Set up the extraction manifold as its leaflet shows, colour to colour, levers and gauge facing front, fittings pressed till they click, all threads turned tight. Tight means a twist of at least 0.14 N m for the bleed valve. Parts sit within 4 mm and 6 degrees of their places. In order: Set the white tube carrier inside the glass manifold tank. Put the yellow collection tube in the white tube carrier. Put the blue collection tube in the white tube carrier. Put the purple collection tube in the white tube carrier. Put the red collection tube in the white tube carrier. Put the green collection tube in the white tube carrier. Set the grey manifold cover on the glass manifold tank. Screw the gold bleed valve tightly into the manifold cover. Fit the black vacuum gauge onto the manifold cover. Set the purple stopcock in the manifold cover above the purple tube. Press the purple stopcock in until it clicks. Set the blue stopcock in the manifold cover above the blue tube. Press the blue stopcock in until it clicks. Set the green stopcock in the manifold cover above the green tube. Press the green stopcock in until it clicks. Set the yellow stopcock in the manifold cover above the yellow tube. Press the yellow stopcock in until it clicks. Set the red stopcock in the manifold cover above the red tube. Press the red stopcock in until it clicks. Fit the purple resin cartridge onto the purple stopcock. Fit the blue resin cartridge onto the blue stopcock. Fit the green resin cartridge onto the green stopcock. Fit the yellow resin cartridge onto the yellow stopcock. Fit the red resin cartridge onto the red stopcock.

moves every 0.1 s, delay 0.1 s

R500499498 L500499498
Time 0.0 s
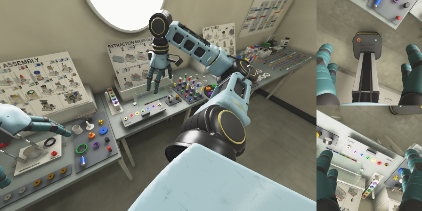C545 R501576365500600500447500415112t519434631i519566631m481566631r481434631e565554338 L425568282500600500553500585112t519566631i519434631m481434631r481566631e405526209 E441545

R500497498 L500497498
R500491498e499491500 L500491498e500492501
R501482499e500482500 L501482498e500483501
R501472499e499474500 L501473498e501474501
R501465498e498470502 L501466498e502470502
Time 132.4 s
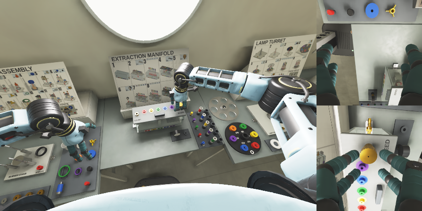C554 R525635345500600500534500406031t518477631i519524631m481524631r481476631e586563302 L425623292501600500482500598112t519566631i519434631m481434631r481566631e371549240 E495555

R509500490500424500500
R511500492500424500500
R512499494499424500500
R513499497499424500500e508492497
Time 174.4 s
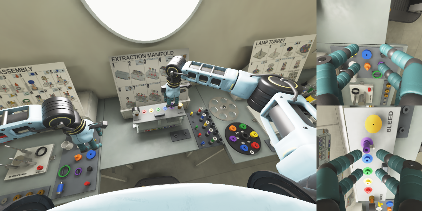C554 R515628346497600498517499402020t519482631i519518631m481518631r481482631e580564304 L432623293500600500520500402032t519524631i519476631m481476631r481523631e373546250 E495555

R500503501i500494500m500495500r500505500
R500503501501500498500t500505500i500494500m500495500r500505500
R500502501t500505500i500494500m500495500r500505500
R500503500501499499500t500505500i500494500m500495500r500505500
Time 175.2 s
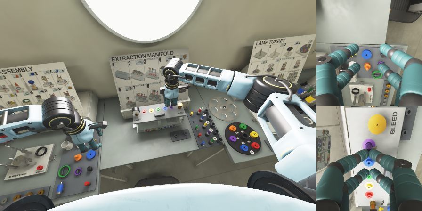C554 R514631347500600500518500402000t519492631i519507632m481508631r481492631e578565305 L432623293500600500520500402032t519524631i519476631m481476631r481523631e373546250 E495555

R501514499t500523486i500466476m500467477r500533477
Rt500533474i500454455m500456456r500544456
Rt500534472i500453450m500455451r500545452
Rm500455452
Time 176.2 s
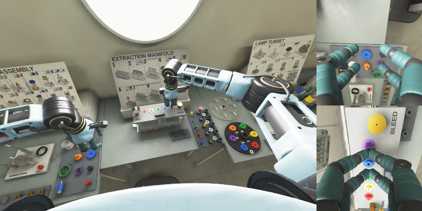C554 R514631348501600500518500402000t519493630i519505630m481505630r481495630e577566306 L432623294500600500520500402032t519524631i519476631m481476631r481523631e373546251 E495555

R507476494t500483501i500520501m500519501r500481501
R515477483i500518502m500517502
R524487473
R534500465
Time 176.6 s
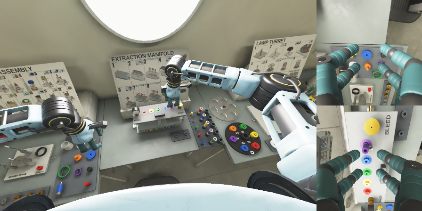C554 R517626344500600500518500402028t519477631i519521631m481521631r481479631e580562304 L432623293500600500520500402032t519524631i519476631m481476631r481523631e373546249 E495555

R541513459499501500500
R546522455
R547528452
R547531452
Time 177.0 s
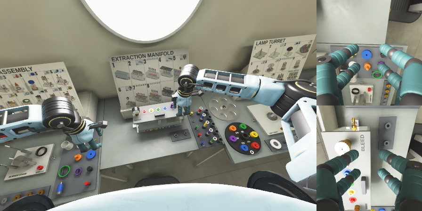C554 R528629333500600500517500402031t519476631i519523631m481523631r481476631e593563298 L432623293500600500520500402032t519524631i519476631m481476631r481523631e373546250 E495555

R546534451
R545535452
R544537454
R543538455
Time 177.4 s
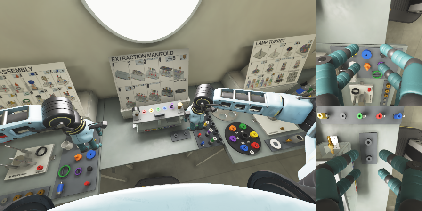C554 R543640318500600500517500401031t519476631i519523631m481523631r481476631e607564286 L432623293500600500520500402032t519524631i519476631m481476631r481523631e373546250 E495555

R541539457
R536537463500501500500
R528533470
R518527480
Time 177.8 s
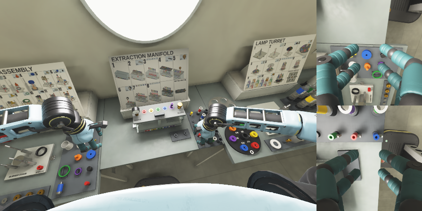C554 R555652306500600500517500401031t519476631i519523631m481523631r481476631e615565274 L432623293500600500520500402032t519524631i519476631m481476631r481523631e373546250 E495555

R509520489
R504512496
R501506498
hold
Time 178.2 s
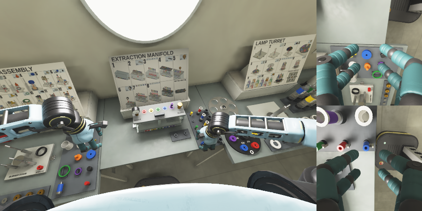C554 R558658302500600500516500401031t519476631i519523631m481523631r481476631e617565270 L432623294500600500520500402032t519524631i519476631m481476631r481523631e373546250 E495555

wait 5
R499500500
hold
hold
hold
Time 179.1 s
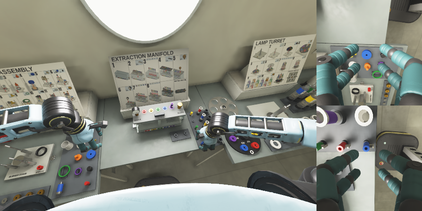C554 R558659302500600500516500401031t519476631i519523631m481523631r481476631e616566271 L432623293500600500520500402032t519524631i519476631m481476631r481523631e373546250 E495555

R500505499
R499511500
R499518500
R500522499e492509509
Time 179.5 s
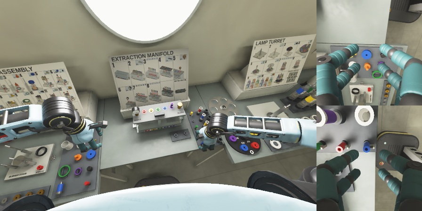C554 R558661302500600500516500401031t519476631i519523631m481523631r481476631e616566271 L432623294500600500520500402032t519524631i519476631m481476631r481523631e373546250 E495555

R500521499
R500516499
R500510499
hold
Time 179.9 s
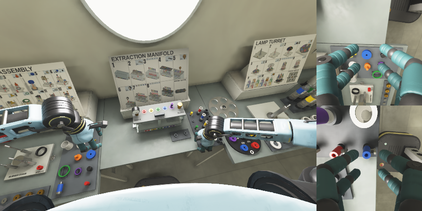C554 R558667302500600500516500401031t519476631i519523631m481523631r481476631e614569273 L432622293500600500520500402032t519524631i519476631m481476631r481523631e373546250 E495555

hold
hold
hold
Rt500511500i500490500m500490500r500511500
Rt500503500i500496499m500495499r500505499
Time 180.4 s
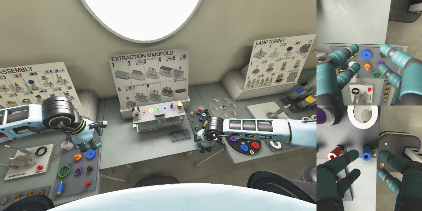C554 R557668302500600500516500401030t519476631i519523631m481523631r481477631e614569274 L432622293500600500520500402032t519524631i519476631m481476631r481523631e373546250 E495555

Rt500503500i500497500m500496500r500503500
Rm500495500r500505500
Ri500501500r500504500
Rr500504500
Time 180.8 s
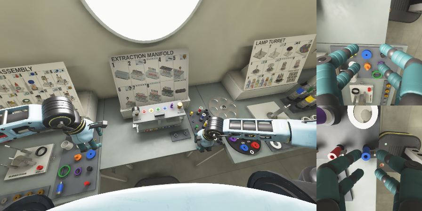C554 R557667302500600500516500401022t519481631i519519631m481516631r481484631e614569274 L432622293500600500520500402032t519524631i519476631m481476631r481523631e373546250 E495555

Rt500504499i500494499m500495498r500504499
Rt500509497i500487496m500489495r500511495
Rt500502500i500499500m500499500r500501500
Rt500503499i500496499m500496499r500504499
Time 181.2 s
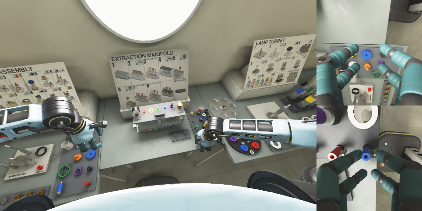C554 R558667302500600500516500401018t519483630i519517630m481508629r481491629e614569274 L432622293500600500520500402032t519524631i519476631m481476631r481523631e373546250 E495555

Rt500508497i500488496m500492497r500508497
Rt500512496i500482493m500485493r500514494
Rt500511496r500512494
Rt500511496i500481492m500488494r500512494
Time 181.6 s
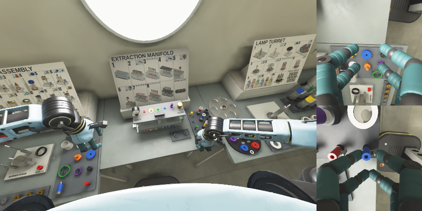C554 R558667302500600500516500401017t519484630i519517630m481505628r481494628e614569274 L432622293500600500520500402032t519524631i519476631m481476631r481523631e373546250 E495555

hold
hold
R500492499
R499483500
R492471505
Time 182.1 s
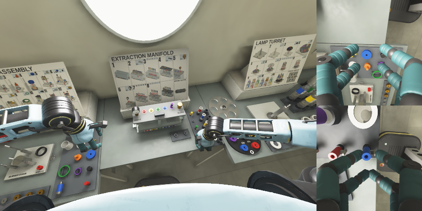C554 R558667302500600500516500401016t519484630i519517630m481505628r481494628e614569274 L432622293500600500520500402032t519524631i519476631m481476631r481523631e373546250 E495555

R484462512
R473457520
R465455527
R458457531500499500500
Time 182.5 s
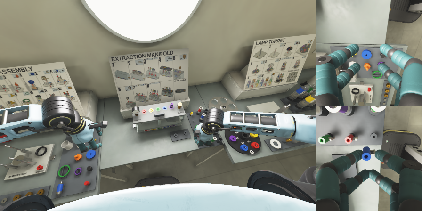C554 R552655307500600500516500401016t519484630i519517630m481505628r481494628e614567275 L432622294500600500520500402032t519524631i519476631m481476631r481523631e373546250 E495555

R455459534
R452462535e466498540
R451465536
R449467537
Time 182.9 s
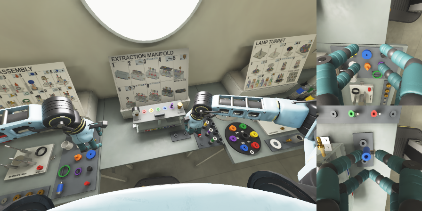C554 R539643317500600500517500401016t519484630i519517630m481505628r481494628e607567285 L432623293500600500520500402032t519524631i519476631m481476631r481523631e373546250 E495555

R449469538
R448472539
R448474539500499500500
R448478539
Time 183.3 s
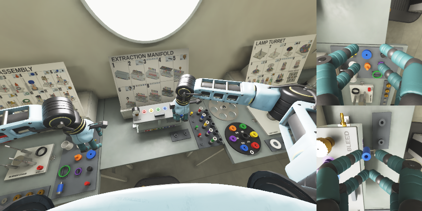C554 R523634330500600499517499401016t519484630i519517630m481505628r481494628e593566297 L432623293500600500520500402032t519524631i519476631m481476631r481523631e373546250 E495555

R450483537
R458491531
R468499523
R481506514
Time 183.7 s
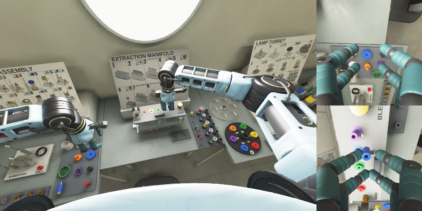C554 R508629341501600498518498402016t519484630i519517630m481505628r481494628e577565305 L432623293500600500520500402032t519524631i519476631m481476631r481523631e373546250 E495555

R491510507
hold
hold
hold
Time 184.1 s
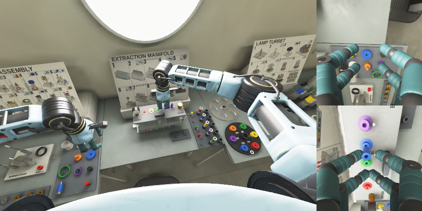C554 R504631344500600499518499402016t519484630i519517630m481505628r481494628e570566306 L432623293500600500520500402032t519524631i519476631m481476631r481523631e373546250 E495555

R501501499
hold
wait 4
R502499498
hold
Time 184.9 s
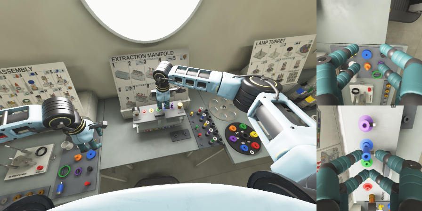C554 R504632344500600499518499402016t519484630i519517630m481505628r481494628e570566306 L432623293500600500520500402032t519524631i519476631m481476631r481523631e373546250 E495555

hold
hold
R501503500500497501500
R501506500499494501500
R501509500499494501500
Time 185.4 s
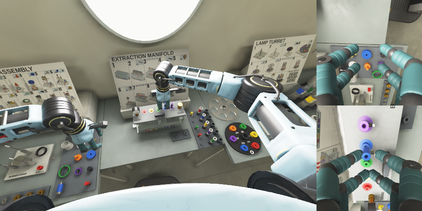C554 R504632344500600499518499402016t519484630i519517630m481505628r481494628e571566306 L432623293500600500520500402032t519524631i519476631m481476631r481523631e373546250 E495555

R501509499
hold
R501503499
hold
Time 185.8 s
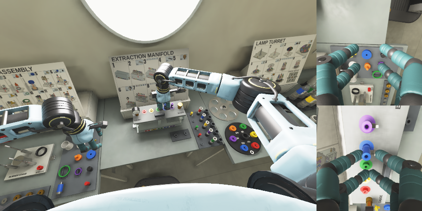C554 R504635344499600498523499403016t519484630i519517630m481505628r481494628e570567306 L432623293500600500520500402032t519524631i519476631m481476631r481523631e373546250 E495555

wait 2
R501500499t500505498i500490496m500494497r500506497
Rt500501500i500501500m500501500r500501500
Rt500498500i500502500m500502500r500498500
R501498499t500496500i500504500m500504500r500496500
R501492499t500495500i500504500m500504500r500495500
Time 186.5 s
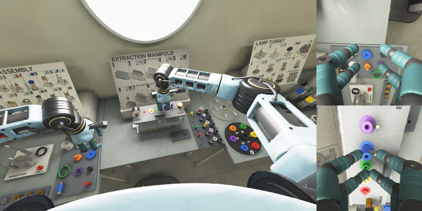C554 R504635344499600499524499403020t519483630i519519631m481507629r481493629e570568306 L432623293500600500520500402032t519524631i519476631m481476631r481523631e373546250 E495555

R501485499
R501479499t500499500i500501500m500509501r500491501
R501478499m500510502r500491502
R501483499t500500501m500509502r500491502
